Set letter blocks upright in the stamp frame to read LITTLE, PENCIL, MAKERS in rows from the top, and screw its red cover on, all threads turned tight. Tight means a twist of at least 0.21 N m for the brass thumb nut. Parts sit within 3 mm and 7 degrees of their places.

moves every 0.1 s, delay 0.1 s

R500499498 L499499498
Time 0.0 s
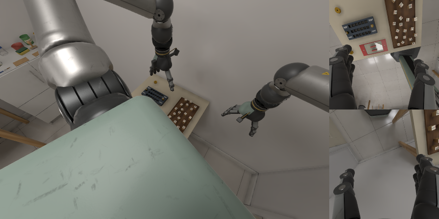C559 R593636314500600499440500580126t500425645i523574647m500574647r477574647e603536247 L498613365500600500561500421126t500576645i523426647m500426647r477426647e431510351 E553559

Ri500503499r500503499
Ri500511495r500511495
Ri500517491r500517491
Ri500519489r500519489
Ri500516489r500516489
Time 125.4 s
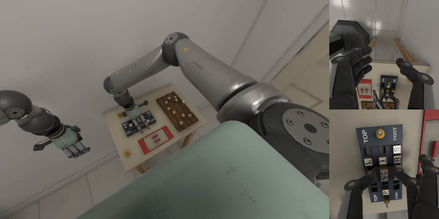C555 R462664343518598502551492414010t500485644i523577645m500513646r477579645e511553345 L404638295500600500447500585051t500535645i523466647m500466647r477466647e369537237 E469556

Rt500506498m500491497
Rt500499500m500499500
Rm500501500
hold
Rt500499500m500501500
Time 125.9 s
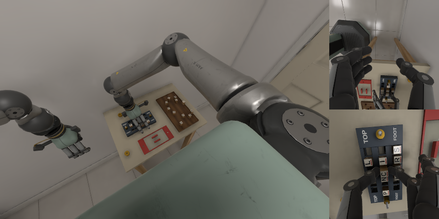C555 R462664343518598502551492414013t500483644i523577645m500514646r477579645e511553345 L404638295500600500447500585051t500535645i523466647m500466647r477466647e369537237 E469556

Rm500501500
Rt500498500m500503500
hold
Rm500504500
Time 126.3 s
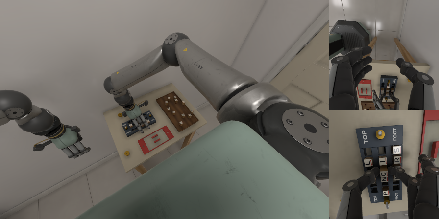C555 R463664343518598502551492414015t500482645i523577645m500515645r477579645e511554345 L404638295500600500447500585051t500535645i523466647m500466647r477466647e369537237 E469556

Rm500504501
hold
Rm500504501
Rt500501500
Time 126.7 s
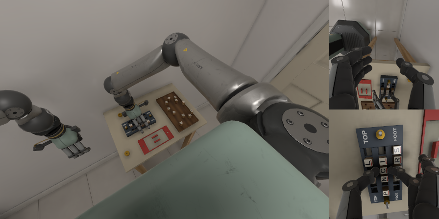C555 R463664343518598502551492414016t500481644i523577645m500515645r477579645e511554345 L404638295500600500447500585051t500535645i523466647m500466647r477466647e369537237 E469556

Rm500505502
hold
R502495499
R502488499m500505502
R506482502500504501500
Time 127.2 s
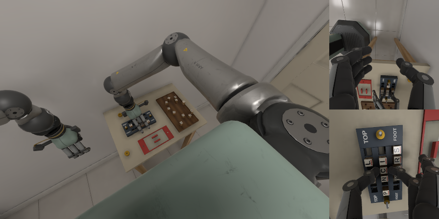C556 R463663343518598502551492414017t500482644i523577645m500517646r477579645e512553345 L404638295500600500447500585051t500535645i523466647m500466647r477466647e369537237 E469556

R513479508501511502500t500499500i500510495m500500499r500510495e516481508
R526483517503520503500t500498500i500516491m500499499r500514492e529481512
R538491525504531504500i500516491r500517489e545493515
R547498531504538505500i500513491r500512491e556500515
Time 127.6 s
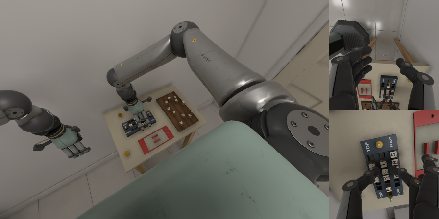C555 R466656346516599501541494409020t500482644i523582643m500519647r477585642e520546349 L404638295500600500447500585051t500535645i523466647m500466647r477466647e369537237 E469556

R549500532503539506500i500510492r500508494
R548498532503539505500i500504496r500506495
R548499531502539505500i500507494
R547499531501539505500i500507493
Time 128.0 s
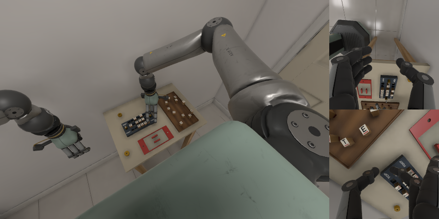C556 R488655360508600499479501402021t500480644i523597634m500519646r477600632e545547353 L404637295500600500447500585051t500535645i523466647m500466647r477466647e369537237 E469556

R548500531501540504500i500506494r500501499
R547500531500539504500r500501499e543503493
R549499532499540504500i500502498e541505491
R541501526499533504500e533508491
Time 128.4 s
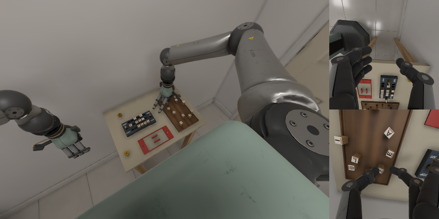C556 R508655374500600498427499431021t500480644i523599632m500519646r477601630e569549351 L404638295500600500447500585051t500535645i523466647m500466647r477466647e369537237 E469556

R529508517499523502500i500502498r500502498e518511494
R515509509500513501500e505508499
R504506503
R500503500i500502498
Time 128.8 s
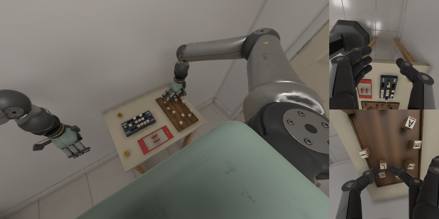C556 R521658383495600497407494463021t500480644i523598633m500519646r477601631e578552348 L403637295500600500447500585051t500535645i523466647m500466647r477466647e368537237 E469556

R499501498
hold
Ri500503498
hold
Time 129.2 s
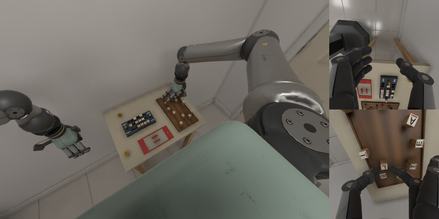C556 R521659383495600497407495463021t500480644i523597634m500519646r477601631e579553348 L404638295500600500447500585051t500535645i523466647m500466647r477466647e369537237 E469556

Ri500504497
Ri500504496
R499499498
Ri500503497
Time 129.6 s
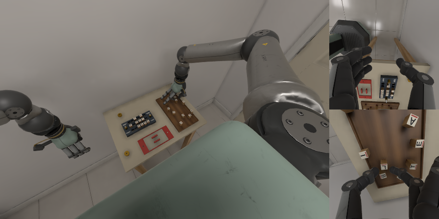C556 R521659383495600497407495463021t500480644i523600632m500519646r477601631e579553348 L403638295500600500447500585051t500535645i523466647m500466647r477466647e369537237 E469556

hold
hold
R500505499
R500511499
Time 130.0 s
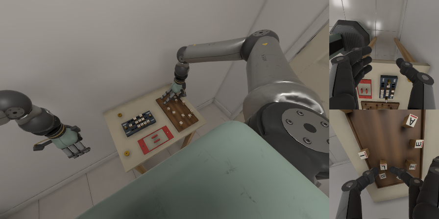C556 R521659383495600497407495463021t500480644i523599632m500519646r477601631e579553348 L403638295500600500447500585051t500535645i523466647m500466647r477466647e369537237 E469556

R500511499i500504496
R500507499
R500503499
hold
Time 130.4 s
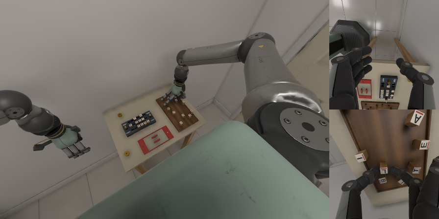C556 R521664383495600497407495463021t500480644i523600632m500519646r477601631e577555349 L403638295500600500447500585051t500535645i523466647m500466647r477466647e369537237 E469556

hold
Rt500501500i500503497m500499500r500502498
Rt500504500m500496500
hold
Rt500504500m500496500r500502498
Rt500504500m500496500
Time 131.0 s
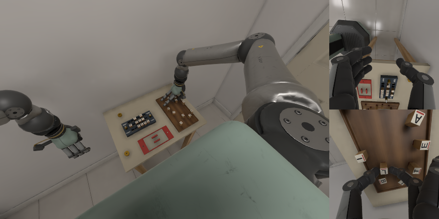C556 R521664383495600497407495463016t500483644i523599632m500516646r477601631e577555349 L403638295500600500447500585051t500535645i523466647m500466647r477466647e369537237 E469556

Rt500499500m500501500
Rt500503499i500503498m500493498r500501499
Rt500508497i500499500m500486494r500498501
R500498499t500512495i500496503m500481492r500495504
R500492499i500494505m500484493r500494505
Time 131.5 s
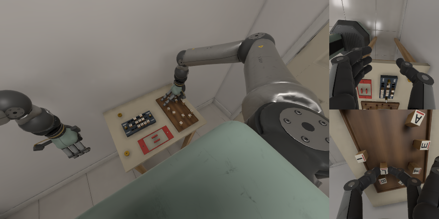C556 R521664383495600497407495463012t500484645i523599632m500514646r477599633e577555349 L403638295500600500447500585051t500535645i523466647m500466647r477466647e369537237 E469556

R500484499t500512495i500494505m500483493r500495503
R499477499i500493505r500497502
R498473498i500494504r500498502
R491477493500500501500i500495503r500494503
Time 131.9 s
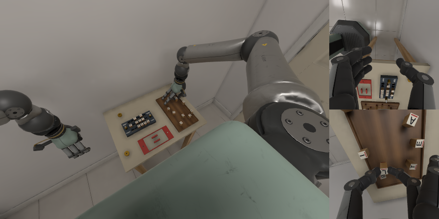C556 R521660383495600497407495463011t500485644i523594637m500513646r477591639e579553348 L404638295500600500447500585051t500535645i523466647m500466647r477466647e369537237 E469556

R481483488500499502500i500495503r500497502
R467491480501498502500i500495503r500499500
R455497474501497503500i500495503e478500507
R449499470501496504500e472501509
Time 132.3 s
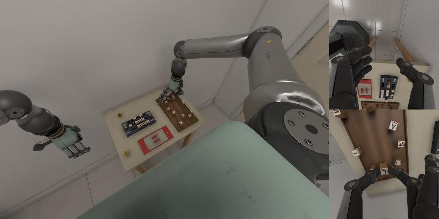C556 R512651378493600498408493462011t500485644i523586641m500513646r477584643e578551349 L403638295500600500447500585051t500535645i523466647m500466647r477466647e369537237 E469556

R450499470501497504500e471502508
R451499470501497505500
R452500470501497505500
R450499470501497505500
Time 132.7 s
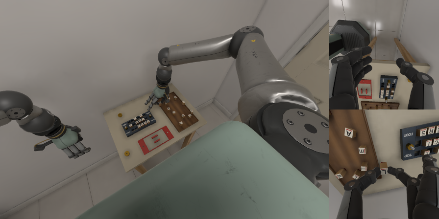C556 R493652367488599499410489457011t500485644i523583643m500513646r477583643e567552352 L404638295500600500447500585051t500535645i523466647m500466647r477466647e369537237 E469556

R450499470502497504500
R450499470502497504500e459503503
R450499471501497504500
R451498471501497505500
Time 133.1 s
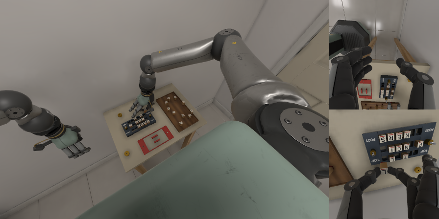C555 R468651353481598500414484452011t500485644i523583643m500513646r477583643e551553353 L404637295500600500447500585051t500535645i523466647m500466647r477466647e369537237 E469556

R453499471502497505500
R465507478502497503500
R479514487501498502500
R491516494
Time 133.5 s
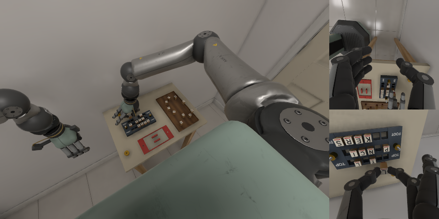C555 R449651342476597502417481448011t500485644i523583643m500513646r477583643e535556352 L404636295500600500447500585051t500535645i523466647m500466647r477466647e369536237 E469556

R499514498
R502510499
R502506500
hold
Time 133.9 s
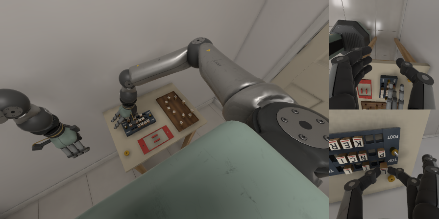C556 R447657340475597502417480447011t500485644i523583643m500513646r477583643e532560351 L404637295500600500447500585051t500535645i523466647m500466647r477466647e369536237 E469556

hold
hold
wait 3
R502499500
hold
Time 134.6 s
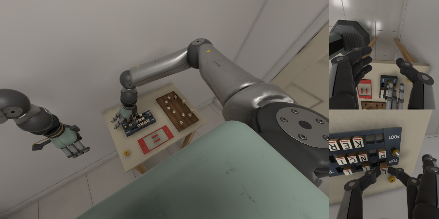C555 R447658341475597502417480447011t500485644i523583643m500513646r477583643e532561351 L404637295500600500447500585051t500535645i523466647m500466647r477466647e369536237 E469556

hold
hold
R500505499
R499509500
R499507500
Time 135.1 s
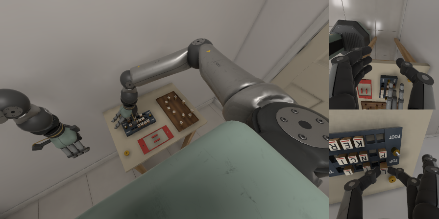C555 R447659341475597502417480447011t500485644i523583643m500513646r477583643e532561351 L404637295500600500447500585051t500535645i523466647m500466647r477466647e369536237 E469556

R499503500500500500500
R502501499
R504500498
R504500499
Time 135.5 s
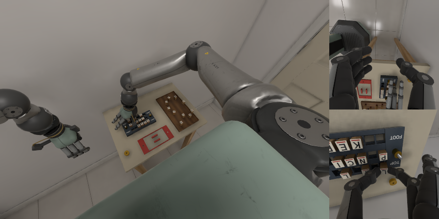C556 R446661341475597502417480447011t500485644i523583643m500513646r477583643e532563351 L404637295500600500447500585051t500535645i523466647m500466647r477466647e369536237 E469556

R502500499499500499500
R499501500498500493500
R496501500498500487500
R495500500498500485500
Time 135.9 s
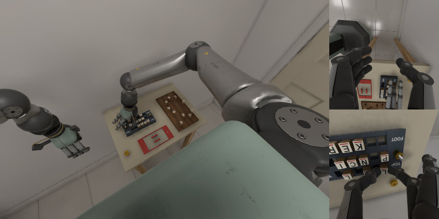C555 R447662341479598500417482448011t500485644i523583643m500513646r477583643e529562350 L404636295500600500447500585051t500535645i523466647m500466647r477466647e369536237 E469556

R496500500498500488500
R498501499498500493500
R501501499
R501503500
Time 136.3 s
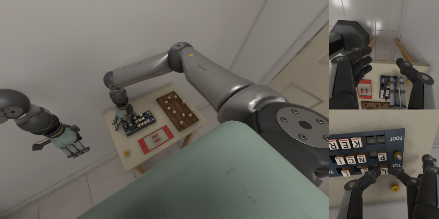C555 R446662341496600497415495448010t500485644i523583643m500513646r477583643e516561346 L404637295500600500447500585051t500535645i523466647m500466647r477466647e370536237 E469556

R501504500500500500500
hold
hold
hold
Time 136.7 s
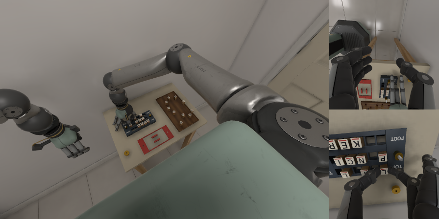C556 R445664341497600497415496448011t500485644i523583643m500513646r477583643e514562345 L404636295500600500447500585051t500535645i523466647m500466647r477466647e369536237 E469556

hold
R501500500t500509497m500487495r500504497
R501500500499500500500t500503499m500495499r500502499
Rt500499500m500501500r500501500
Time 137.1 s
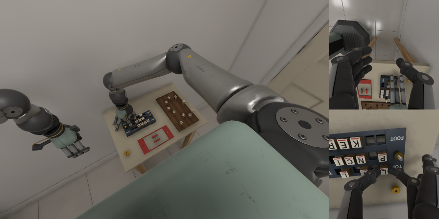C555 R445664341497600497415496448011t500485644i523583643m500514646r477583644e515562345 L404637295500600500447500585051t500535645i523466647m500466647r477466647e369536237 E469556

hold
Rt500499500
Rt500499500m500500499
Rt500497500i500504498m500502500r500503498
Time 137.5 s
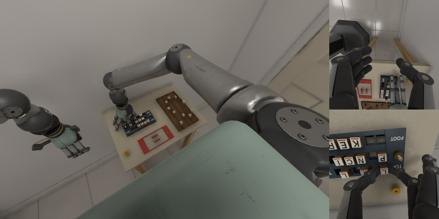C555 R445664341497600496415495448014t500484644i523583643m500515646r477584643e515562345 L404637295500600500447500585051t500535645i523466647m500466647r477466647e369536237 E469556

Rm500503500
Rm500502500r500502499
Ri500507495r500509494
R501497499t500499500i500507495m500501500r500510493
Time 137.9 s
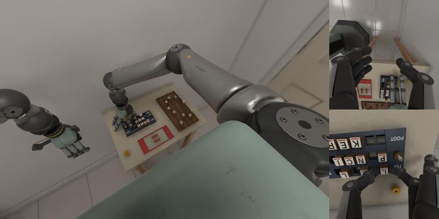C555 R445664341497600496415495448019t500481645i523587641m500518646r477586642e515562345 L404637295500600500447500585051t500535645i523466647m500466647r477466647e369536237 E469556

R501489499i500508494r500510492
R503480501i500509493r500506496
R510476505501501500500i500509493r500504497
R519479511500503500500r500504497
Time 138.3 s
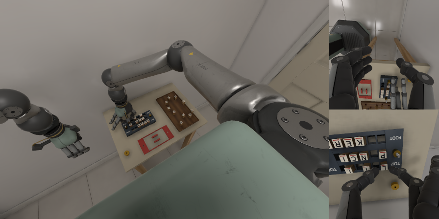C555 R446658342497600496415495448020t500480645i523597634m500518646r477596635e516560346 L404637295500600500447500585051t500535645i523466647m500466647r477466647e369536237 E469556

R532487519500505500500r500506495e530490511
R544495527500507500500e541492512
R548499529500507500500i500501499
R548500529500507500500r500502498
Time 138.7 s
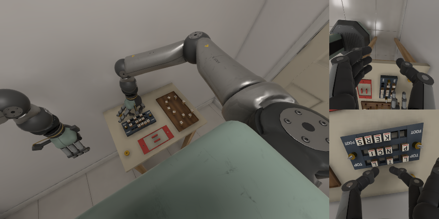C555 R460654351496600497410495456021t500480645i523602630m500518646r477601631e529555351 L404637295500600500447500585051t500535645i523466647m500466647r477466647e369536237 E469556

R548500528500507500500
R547499527500507500500
R548499529500507500500r500502498
R547499528500507500500e535495499
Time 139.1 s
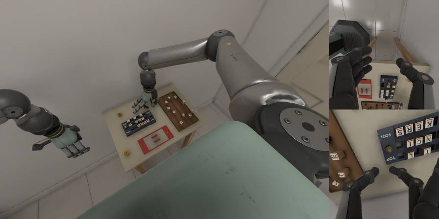C556 R478654362496600497407495464021t500480645i523603629m500518646r477601631e549555353 L404637295500600500447500585051t500535645i523466647m500466647r477466647e369536237 E469556

R548500528500508500500
R544500526500507500500
R534505520500505500500
R522509512500503500500
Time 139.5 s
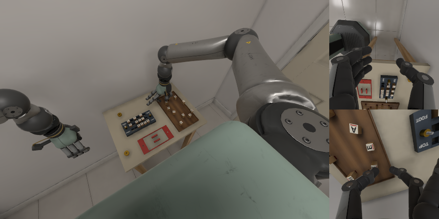C556 R500655376495600497403494476021t500480645i523603629m500518646r477601631e565553352 L404636295500600500447500585051t500535645i523466647m500466647r477466647e369536237 E469556

R510508505
R502504501
R500502499
hold
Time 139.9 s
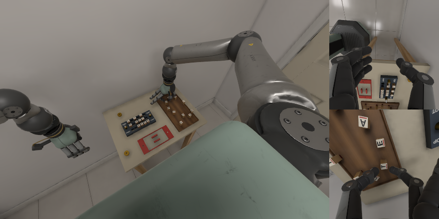C556 R504658378495600497403494477021t500480645i523603629m500518646r477601631e568555351 L404636295500600500447500585051t500535645i523466647m500466647r477466647e369536237 E469556

hold
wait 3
R499499499
hold
hold
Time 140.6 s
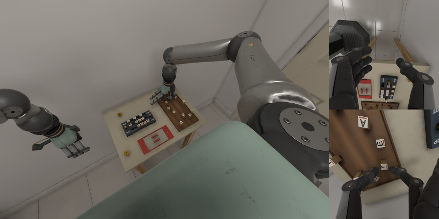C556 R504658378495600497403494477021t500480645i523603629m500518646r477601631e568555351 L404636295500600500447500585051t500535645i523466647m500466647r477466647e369536237 E469556

hold
R500505498
R500511498
R500511499
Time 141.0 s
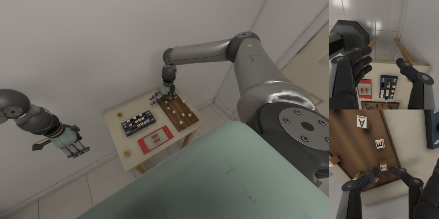C556 R504659378495600497403494477021t500480645i523603629m500518646r477601631e568556351 L404636295500600500447500585051t500535645i523466647m500466647r477466647e369536237 E469556

R500507499
hold
R500500499
hold
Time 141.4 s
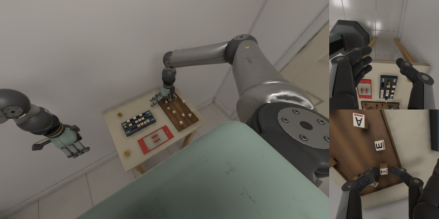C556 R504663378495600497403494477021t500480645i523603629m500518646r477601631e567557351 L404636295500600500447500585051t500535645i523466647m500466647r477466647e369536237 E469556

hold
Rt500501500m500499500r500502498
Rt500504500m500496500
hold
Rt500504500m500496500
Rt500504500m500496500
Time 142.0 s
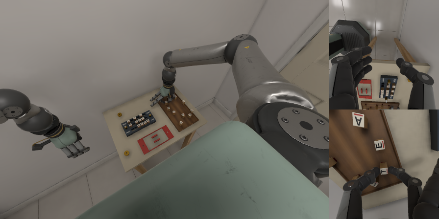C556 R504663378495600497403494477015t500483645i523603629m500516646r477600632e567557351 L404636295500600500447500585051t500535645i523466647m500466647r477466647e369536237 E469556

Rt500501500m500499500
Rt500504498i500498502m500492497r500501499
Rt500509496i500495504m500485493r500498501
R501498499t500512495i500494505m500481491r500495504
R501492499i500494505m500483492r500494504
